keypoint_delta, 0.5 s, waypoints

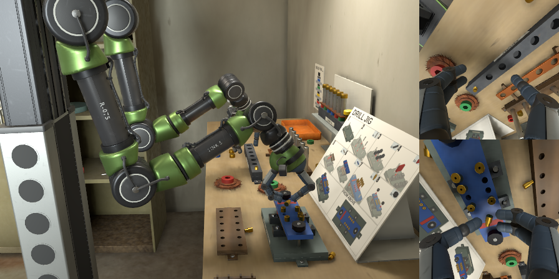R 182 451 918, 0 100 0, -97 0 25, 21, tips 0 -20 129, 12 18 130, -12 18 130. L 117 430 1340, 0 100 0, 75 0 66, 78, tips 0 48 146, 12 -47 147, -12 -47 147. Base. Camera 531, -1 29 96, 100 4 0

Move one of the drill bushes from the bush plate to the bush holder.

R500514500505499498496500500t500500500i500501500m500501500 L500500500503500503497500497t500500500m500500500 B500500500
